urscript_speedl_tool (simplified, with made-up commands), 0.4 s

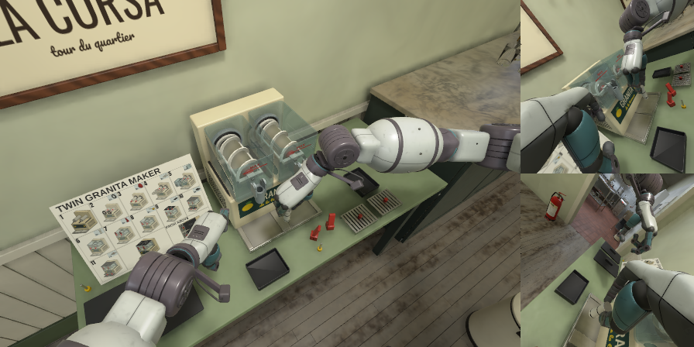R 67 661 432, -11 98 18, -87 -1 -50, 8, tips 21 38 153, 23 77 155, 9 55 79. L -115 615 302, 5 97 24, -18 25 -95, 28, tips 24 -24 133, 25 -92 135, 8 -54 92. Base. Camera 869, -2 75 66, 100 2 0

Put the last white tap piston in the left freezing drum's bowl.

right: speedl(in_tool([-0.101, 0.058, -0.199, -0.03, 0.00, 0.03]), a=5)
right: rq_move(255)
right: set_thumb([0.003, -0.002, 0.002])
right: set_index([0.000, 0.000, 0.000])
right: set_middle([0.000, 0.002, -0.002])
left: speedl(in_tool([0.000, 0.000, 0.000, 0.00, 0.00, 0.00]), a=5)
left: rq_move(194)
left: set_thumb([0.000, 0.000, 0.000])
left: set_index([0.000, 0.000, 0.000])
left: set_middle([0.000, 0.000, 0.000])
set_base([0.000, 0.000, 0.000])
